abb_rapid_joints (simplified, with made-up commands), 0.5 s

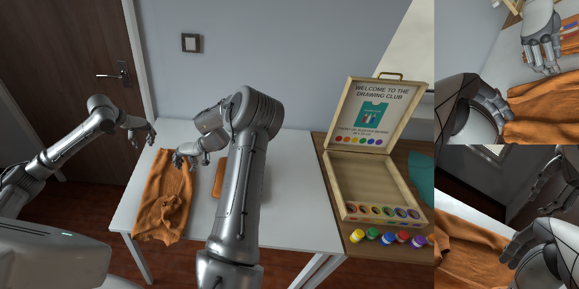R joints 117 31 -138 84 -150 -28 -98, 647 -37 105, 2 8 -100, 21 97 8, 37, tips 14 24 134, 25 77 135, 6 77 135, -11 78 132. L joints 53 41 -31 102 68 -81 1, 696 145 164, 0 0 -100, -60 80 0, 32, tips 15 -26 134, 25 -75 136, 6 -75 135, -11 -75 132. Torso joints 634. Base. Camera 25 -223 863, 71 7 -70, 13 -99 4
T_ROB_R: MoveAbsJ [117.1,31.5,-137.9,84.2,-150.0,-27.7,-97.6], v10, fine, tool0;
T_ROB_R: g_MoveTo 36.5;
T_ROB_R: Set_thumb [14.2,24.2,134.4];
T_ROB_R: Set_index [25.0,76.7,135.1];
T_ROB_R: Set_middle [6.5,77.1,135.4];
T_ROB_R: Set_ring [-11.3,77.6,131.6];
T_ROB_L: MoveAbsJ [52.7,40.8,-30.9,102.1,67.8,-80.9,0.9], v10, fine, tool0;
T_ROB_L: g_MoveTo 32.5;
T_ROB_L: Set_thumb [14.5,-26.2,134.4];
T_ROB_L: Set_index [24.5,-75.2,135.8];
T_ROB_L: Set_middle [6.3,-74.5,135.2];
T_ROB_L: Set_ring [-11.3,-75.4,131.6];
Set_torso [633.7];
Set_base [0.0,0.0,0.0];

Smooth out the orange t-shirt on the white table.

T_ROB_R: MoveAbsJ [117.0,27.1,-139.2,87.3,-151.6,-25.2,-98.9], v100, fine, tool0;
T_ROB_R: g_MoveTo 36.2;
T_ROB_R: Set_thumb [14.7,24.6,134.4];
T_ROB_R: Set_index [24.9,76.3,135.1];
T_ROB_R: Set_middle [6.4,76.7,135.4];
T_ROB_R: Set_ring [-11.2,77.2,131.6];
T_ROB_L: MoveAbsJ [52.7,40.8,-31.0,102.1,67.8,-80.9,0.9], v10, fine, tool0;
T_ROB_L: g_MoveTo 32.3;
T_ROB_L: Set_thumb [14.6,-25.7,134.2];
T_ROB_L: Set_index [24.6,-75.2,135.9];
T_ROB_L: Set_middle [6.4,-74.5,135.2];
T_ROB_L: Set_ring [-11.3,-74.6,131.6];
Set_base [-0.2,0.1,0.0];
